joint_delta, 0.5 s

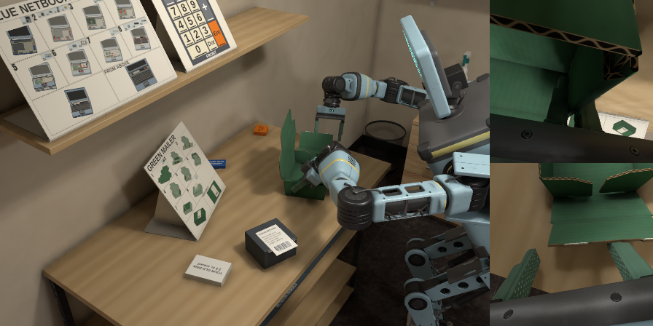R joints 106 49 -60 99 102 -87 -53, 538 -197 79, -2 49 -87, 98 17 7, 82. L joints 122 32 -93 110 47 -82 -95, 603 112 39, 65 3 -76, -4 100 1, 9. Torso joints 296. Base. Camera 348 1494 1075, 25 -79 -55, -96 -29 -2

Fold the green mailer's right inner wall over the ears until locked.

R582391457493413421439499 L500498498500496499501491 B500500500
